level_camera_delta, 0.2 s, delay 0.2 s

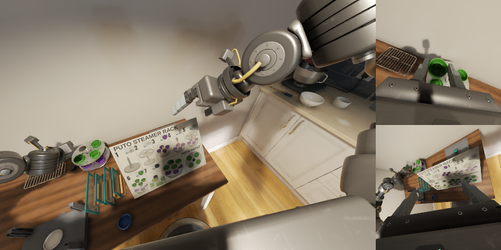R 16 235 273, -56 77 29, 80 42 42, 110. L -602 519 334, -51 57 64, 78 0 62, 46. Base. Camera 1537, 0 73 68, 100 0 0

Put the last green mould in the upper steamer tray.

R499500500 L500511514500500500499
